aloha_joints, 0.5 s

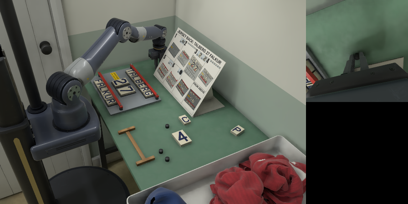R joints -26 74 32 0 74 -63, 650 293 16, 0 1 -100, 100 -1 0, 17. Torso joints 480. Base. Camera -65 -1043 925, 36 71 -61, 89 -45 0
[-0.458, 1.298, 0.552, 0.008, 1.290, -1.103, 0.15, 0.480, 0.000, 0.000, 0.000]

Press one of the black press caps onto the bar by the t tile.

[-0.470, 1.222, 0.590, 0.007, 1.329, -1.120, 0.08, 0.480, 0.000, 0.000, 0.000]
